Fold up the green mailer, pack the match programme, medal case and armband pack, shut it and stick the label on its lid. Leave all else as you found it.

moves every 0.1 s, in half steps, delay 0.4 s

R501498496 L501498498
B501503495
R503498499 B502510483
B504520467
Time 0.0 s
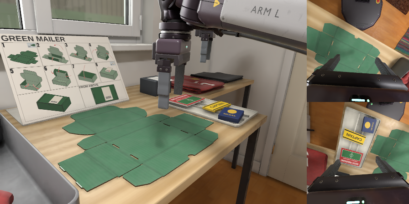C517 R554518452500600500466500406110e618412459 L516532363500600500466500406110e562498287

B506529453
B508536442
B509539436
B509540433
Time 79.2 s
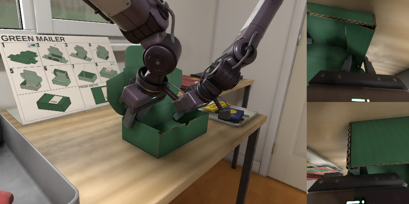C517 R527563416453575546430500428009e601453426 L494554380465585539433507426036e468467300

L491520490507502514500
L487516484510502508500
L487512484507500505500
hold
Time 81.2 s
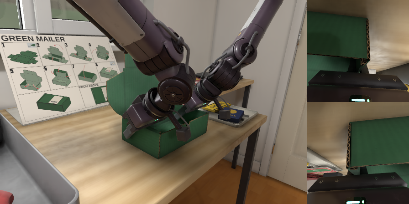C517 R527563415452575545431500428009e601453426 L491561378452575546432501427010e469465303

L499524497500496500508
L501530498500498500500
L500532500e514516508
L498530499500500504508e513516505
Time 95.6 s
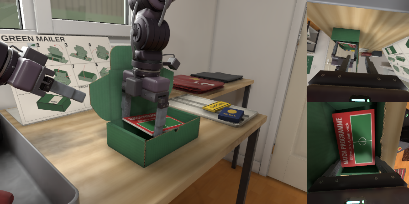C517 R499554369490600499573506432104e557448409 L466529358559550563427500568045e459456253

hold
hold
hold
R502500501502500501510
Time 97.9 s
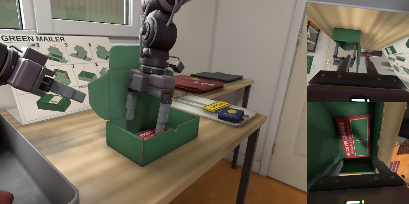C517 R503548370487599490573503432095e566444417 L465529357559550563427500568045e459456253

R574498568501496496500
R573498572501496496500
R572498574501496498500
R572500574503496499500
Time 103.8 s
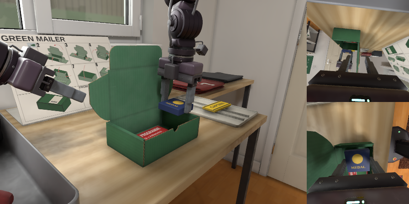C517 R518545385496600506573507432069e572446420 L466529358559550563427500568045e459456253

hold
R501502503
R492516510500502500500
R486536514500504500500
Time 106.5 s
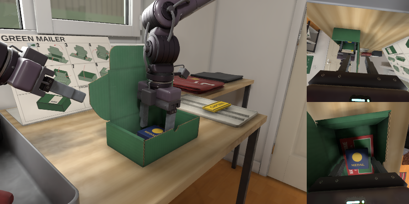C517 R508556380496600504572505430079e566451415 L465529358559550563427500568045e459455253

R580486558
R580494569499500497500e593478531
R579498572498500499500e594476522
R576498573498500499500
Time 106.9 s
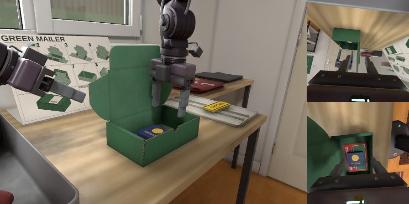C517 R521544385496600504571505430079e580445424 L466529357559550563427500568045e459456253

R576500575499502497500
R573502576499502497500
R570504579
R564508583
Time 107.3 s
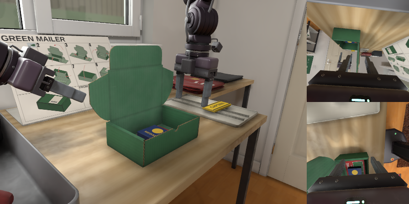C517 R538543400497600502571504430079e602440429 L466529358559550563427500568045e459456253

R558512586498500499500e549488491
R553514588499502497500
R548516590
R548520590
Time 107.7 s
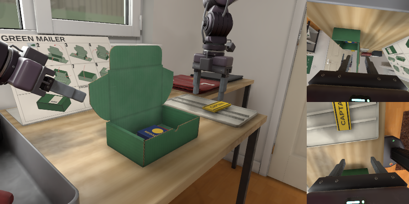C517 R554543418498600501570502429079e621438427 L466529358559550563427500568045e459456253

R547518592498500499500
R537512570
R518504531
hold
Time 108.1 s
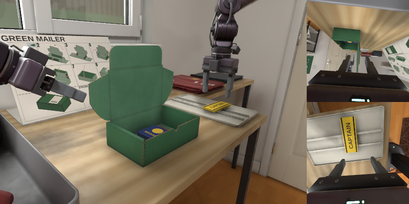C517 R565547438500600501570501429079e627437425 L466529358559550563427500568045e459456254

hold
hold
hold
hold
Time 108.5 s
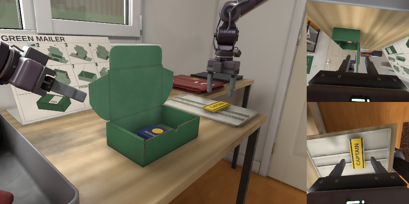C517 R571550450500600499570500429079e628438425 L466529358559550563427500568045e459456254

R499498497
R499498497
hold
hold
R500526500500500500489
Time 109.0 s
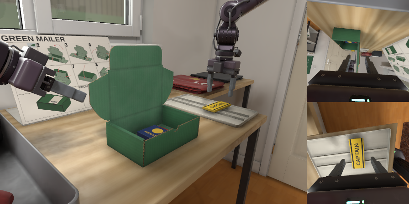C517 R571550450500600500570500429079e628438425 L466529358559550563427500568045e459456254

R500554500
R503556499
R501542498
R501530498e477510504
R501520498
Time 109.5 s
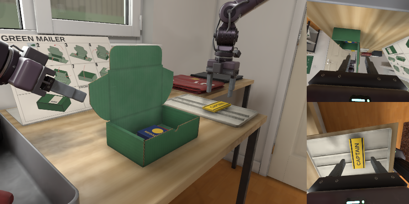C517 R571554450500600500570500429079e625440426 L466529358559550563427500568045e459456254

R501508498
hold
R503500499
hold
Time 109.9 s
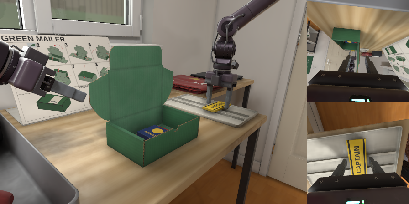C517 R571563450500600500570500429068e621443427 L466529358559550563427500568045e459456253

R503500499500500500477
hold
hold
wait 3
R501494498
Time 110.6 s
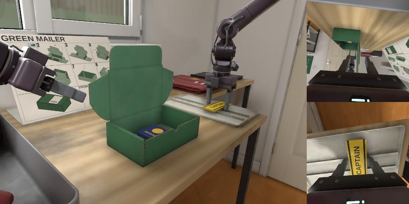C517 R571564450500600500570500429068e621443427 L466529358559550563427500568045e459456253

R500468496
R495436491502500501500
R488430476
R480440458502500501500
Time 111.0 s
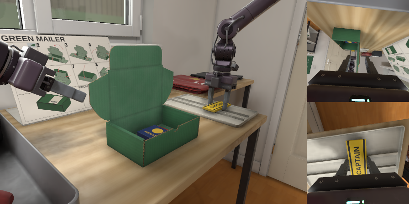C517 R571564450500600500570500429053e621443427 L466529358559550563427500568045e459456254

R471458439502498501500
R462472422501498503500
R457480414e480494507
R453484412501500503500
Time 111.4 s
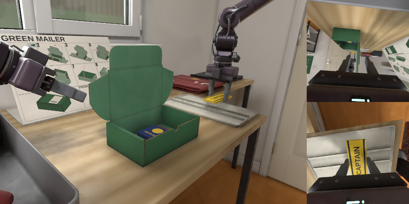C517 R569552446499600501570501428053e627438425 L466529358559550563427500568045e459456253

R448488415
R444492418502498501500
R436496423
R431498425e413510508
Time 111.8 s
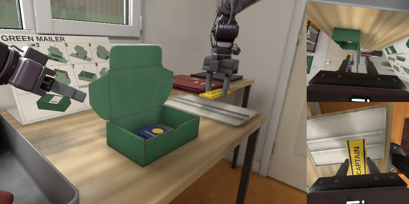C517 R560545430498600502570503429053e624437426 L466529358559550563427500568045e459456254

R427500428501500503500e407510502
R427500430
R429500429
R429500429501498503500
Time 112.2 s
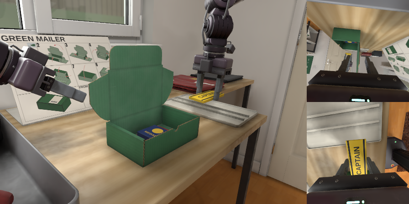C517 R546544412497600503571504430053e608440429 L466529358559550563427500568045e459455254

R429500431
R429500431e404514464
R427500430e405510458
R433500435501500503500
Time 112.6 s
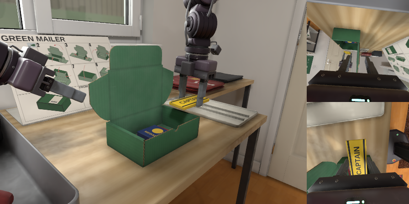C517 R530545396496600504571506430053e588444426 L466529358559550563427500568045e459456253

R462500459
R490498487
hold
hold
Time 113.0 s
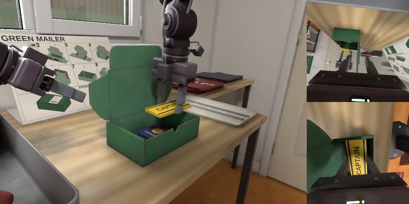C517 R513545381495600504571506430053e568447418 L466529358559550563427500568045e459456253

hold
hold
R502498501
hold
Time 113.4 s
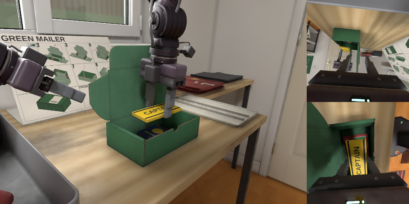C517 R510545378494600505571507430053e567447417 L466529358559550563427500568045e459456253

R506498502
hold
hold
R502500501
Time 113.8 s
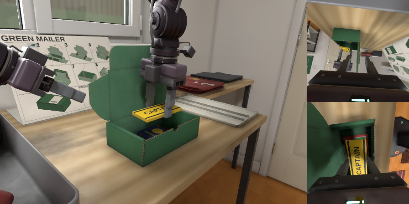C517 R510545378495600505571507430053e567447417 L465529357559550563427500568045e459456253

R499510504
R491526512
R489540513501500498500
R495546507499500497500
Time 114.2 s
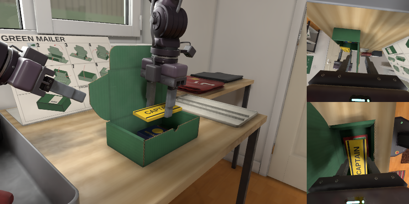C517 R510545378494600505571507430053e567447417 L466529358559550563427500568045e459456253

R502542501
R502532501
R502520501
R502512501
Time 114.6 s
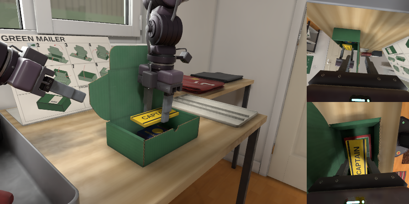C517 R508552380496600505571506430053e565451415 L466529358559550563427500568045e459456253

R503506499
R503502499
hold
hold
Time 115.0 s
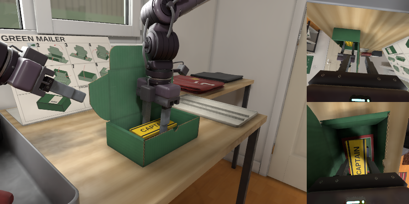C517 R508559380496600504571506430053e565454413 L466529358559550563427500568045e459455253

hold
hold
R504498501
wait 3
R503498499498500499511
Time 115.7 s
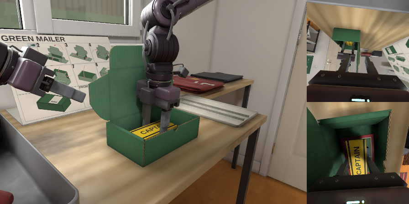C517 R508559380496600504571506430053e565455413 L466529357559550563427500568045e459456253

hold
hold
hold
hold
hold
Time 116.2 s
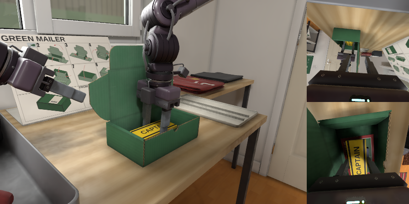C517 R508559380496600503571505430053e565455413 L466529357559550563427500568045e459456253

R506484500497500501500
R511456500492498503500
R518440503486498507500e544466537
R528442511480500512500
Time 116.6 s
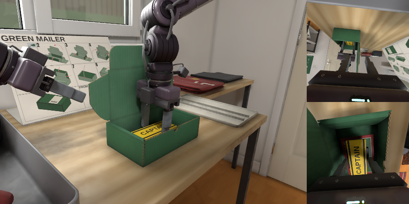C517 R508559380496600503571505430064e565455413 L466529358559550563427500568045e459456253

R539454520474500516500
R546466529473500519500
R551474535473500524500
R552478538473500524500
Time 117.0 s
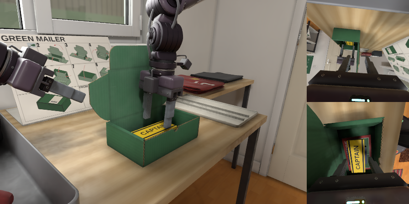C517 R510550381492600496572503431064e576449421 L465529357559550563427500568045e459456253

R552480542475500525500 L514504514
R549480545475500525500 L534514544500502500500
R547482549473500524500 L548518562
R546482553473500524500 L554514565500502500500
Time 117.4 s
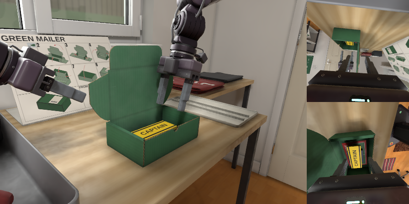C517 R520543388477594476572500430064e604446428 L466529358559550563427500568045e459456253

R543480554473500524500 L555508561
R541478553473500524500 L557502557
R532482539481500520500 L542498540
R516492515492500510500 L519496516
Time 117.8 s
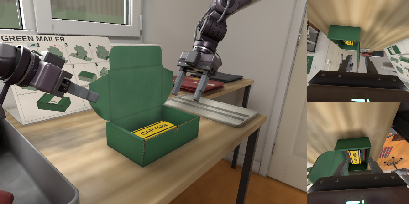C517 R531538398460582459572500430064e627444425 L473532368560550562428501569045e460461262

hold
hold
hold
hold
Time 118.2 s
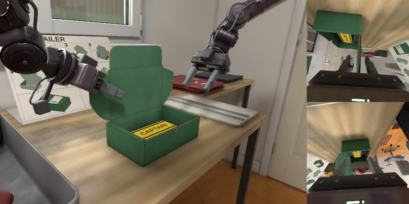C517 R539535408448567447572500430064e635443422 L484533379560550562428501570045e461464268

hold
L501500496
R500498496 L501500496
hold
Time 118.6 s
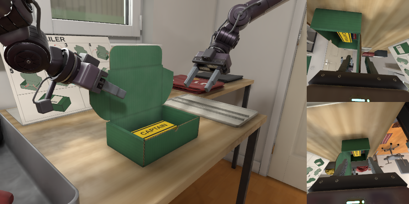C517 R539535408448567447572500430064e635443422 L483533379560550562428501569045e461464267

hold
hold
R480496535490500509481e468506511 L501498498500500500460
R457492571482500519500e441516518 L501498498500500500460
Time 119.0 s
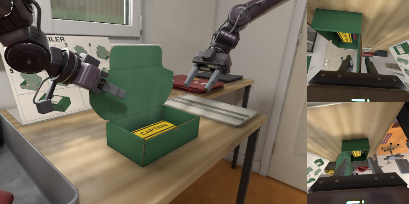C517 R539535408448567447572500430064e635443422 L484533378560550562428501569045e461464267

R442492580482500519500 L501500498500500500460
R440496571486500514500 L501500498
R435494550492500510500 L501498498500500500471
R432494525496502505500
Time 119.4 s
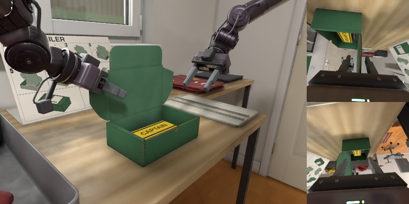C517 R535534413445562444572500430064e629444424 L484533378560550562428501569045e461464267

R433496489
R444498463
R474498464500500500500 L501498496
R501498475
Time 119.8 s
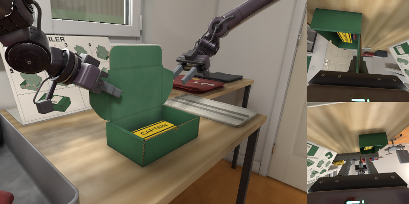C517 R521533427440550438572500431045e613450426 L484533379560550562428501569003e461464267

R516498483
R516498481
R514498475
R509498471
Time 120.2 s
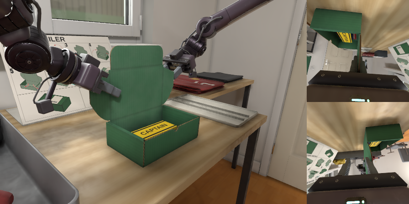C517 R512533422440550437572499431045e610452426 L484533378560550562428501569003e461464267

R504498469
R498498467 L499498502502496501500
R496498462
R493498458
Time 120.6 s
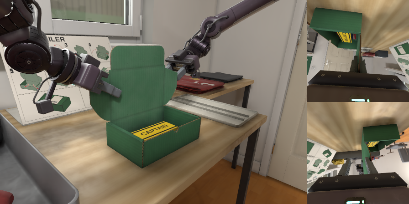C517 R515533418440550438572500430045e615451426 L484533378561550561429501570003e461464268

R487498463
R480498468
R474498468
R471498471e475502503
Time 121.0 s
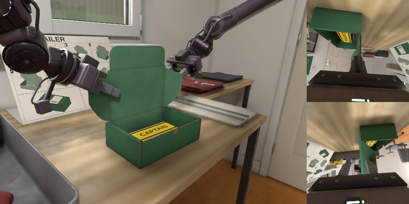C517 R515533412440550438572500430045e617452425 L483533378561550561429501570003e461464268

R480498481e480502503
hold
R500498496
hold
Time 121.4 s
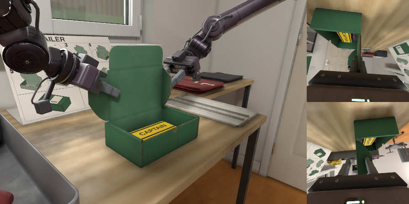C517 R511533406440550438572500431045e614453425 L483533378560550562428500569003e461464267

R501498498500500500460 L504498500500500500540
R501498498500500500460 L504498500500500500540
R499498497500500500460 L503498497500500500540
L503498497500500500540
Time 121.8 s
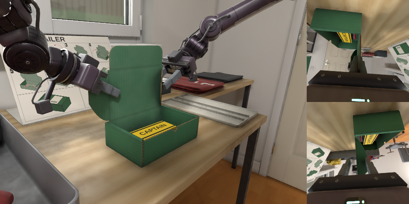C517 R509533404440550438572500431045e614453425 L483533378560550562428500569003e461464267

R500498500502502501464 L505498498501502498540
L503500499500502500531
L501500498500500500500
R501500498
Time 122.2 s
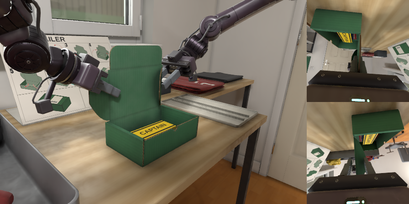C517 R509533404440550437572499431022e613453426 L483533378560551562428500569014e461464267

hold
hold
L496498494
L469498468
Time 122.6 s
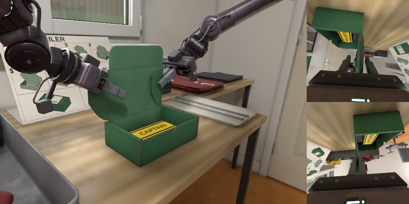C517 R509533404440550438572500431005e614453426 L484533378560550562428501569045e461464267

L439498441
L425498434
L425498444e490474492
L431498485
L447498526
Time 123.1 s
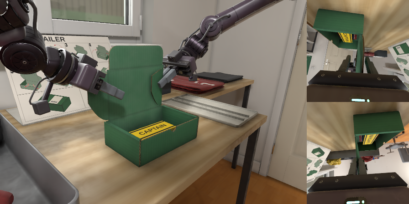C517 R509533404440550438572500431005e614453426 L479533374560550562428501569045e460462263

L493498549
L531500551
L539498526
L524498499
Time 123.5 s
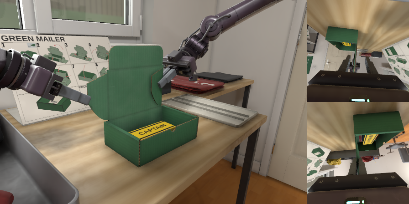C517 R509533404440550438572500430005e614453425 L463533367560550562428501569045e458458267

R501500498500500500500 L520498487
L523498485
R498500499 L527498487
L531498493
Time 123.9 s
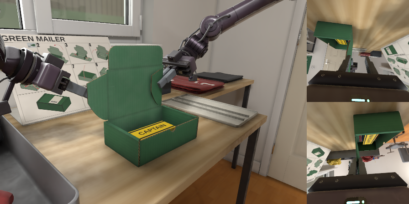C517 R509533404440550437572500431005e614453426 L467533375560550562428501569044e459460269

L535498499
L535498503
L538498507
L538498508
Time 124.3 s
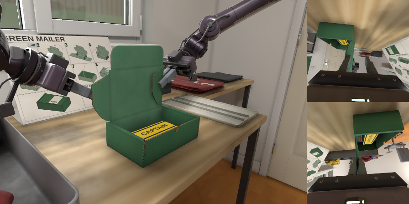C517 R509533404441550436573499432005e613453426 L470533372560550562428500569044e459461265

L534498511
L531498519
L528498526
L527498530
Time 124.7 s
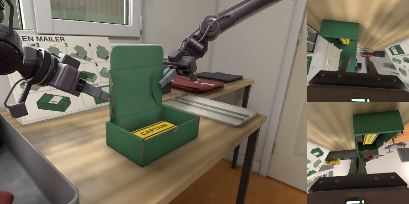C517 R509533404441550436573499432005e613453426 L477533372560551562428501569044e460462264

L516500519
L507500505
hold
L501498498
